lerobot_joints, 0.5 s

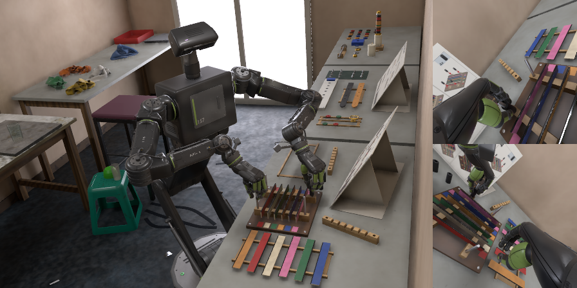R joints 73 43 -83 122 43 -71 50, 458 -94 140, 8 -9 -99, 87 50 2, 10, tips 15 35 125, 24 59 125, 6 59 125, -10 40 66, -21 39 59. L joints 60 43 -76 110 32 -73 70, 514 141 84, 4 -4 -100, -100 0 -4, 9, tips 15 -32 124, 24 -57 126, 7 -56 126, -11 -43 56, -22 -42 51. Torso joints 418. Base. Camera 1526 -943 1051, -74 50 -45, 60 79 -13
{"right_j1.pos": 72.8, "right_j2.pos": 43.4, "right_j3.pos": -83.1, "right_j4.pos": 121.8, "right_j5.pos": 43.2, "right_j6.pos": -71.3, "right_j7.pos": 50.2, "right_grip.pos": 10, "right_thumb_x.pos": 15.1, "right_thumb_y.pos": 34.7, "right_thumb_z.pos": 124.7, "right_index_x.pos": 23.8, "right_index_y.pos": 59.2, "right_index_z.pos": 125.1, "right_middle_x.pos": 5.9, "right_middle_y.pos": 59.4, "right_middle_z.pos": 125.0, "right_ring_x.pos": -9.9, "right_ring_y.pos": 40.1, "right_ring_z.pos": 65.9, "right_little_x.pos": -21.3, "right_little_y.pos": 38.8, "right_little_z.pos": 59.4, "left_j1.pos": 60.0, "left_j2.pos": 42.6, "left_j3.pos": -75.7, "left_j4.pos": 109.8, "left_j5.pos": 31.9, "left_j6.pos": -72.9, "left_j7.pos": 70.0, "left_grip.pos": 10, "left_thumb_x.pos": 15.5, "left_thumb_y.pos": -32.4, "left_thumb_z.pos": 124.4, "left_index_x.pos": 24.1, "left_index_y.pos": -57.4, "left_index_z.pos": 126.2, "left_middle_x.pos": 6.7, "left_middle_y.pos": -56.2, "left_middle_z.pos": 125.5, "left_ring_x.pos": -10.5, "left_ring_y.pos": -43.4, "left_ring_z.pos": 55.6, "left_little_x.pos": -22.0, "left_little_y.pos": -41.6, "left_little_z.pos": 50.8, "t1.pos": 418.3, "forward.pos": 0.0, "left.pos": 0.0, "turn_left.pos": 0.0}

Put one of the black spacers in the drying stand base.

{"right_j1.pos": 72.7, "right_j2.pos": 43.8, "right_j3.pos": -83.0, "right_j4.pos": 121.9, "right_j5.pos": 43.3, "right_j6.pos": -71.2, "right_j7.pos": 50.0, "right_grip.pos": 9, "right_thumb_x.pos": 14.5, "right_thumb_y.pos": 34.5, "right_thumb_z.pos": 124.7, "right_index_x.pos": 23.8, "right_index_y.pos": 59.2, "right_index_z.pos": 125.1, "right_middle_x.pos": 5.9, "right_middle_y.pos": 59.4, "right_middle_z.pos": 124.9, "right_ring_x.pos": -10.0, "right_ring_y.pos": 39.9, "right_ring_z.pos": 66.2, "right_little_x.pos": -21.0, "right_little_y.pos": 38.8, "right_little_z.pos": 59.4, "left_j1.pos": 59.6, "left_j2.pos": 42.7, "left_j3.pos": -75.7, "left_j4.pos": 109.7, "left_j5.pos": 31.5, "left_j6.pos": -72.6, "left_j7.pos": 70.1, "left_grip.pos": 20, "left_thumb_x.pos": 15.6, "left_thumb_y.pos": -26.7, "left_thumb_z.pos": 124.7, "left_index_x.pos": 24.0, "left_index_y.pos": -63.1, "left_index_z.pos": 126.5, "left_middle_x.pos": 6.8, "left_middle_y.pos": -61.7, "left_middle_z.pos": 125.5, "left_ring_x.pos": -10.8, "left_ring_y.pos": -43.7, "left_ring_z.pos": 55.4, "left_little_x.pos": -21.5, "left_little_y.pos": -41.2, "left_little_z.pos": 51.3, "t1.pos": 418.3, "forward.pos": 0.0, "left.pos": 0.0, "turn_left.pos": 0.0}
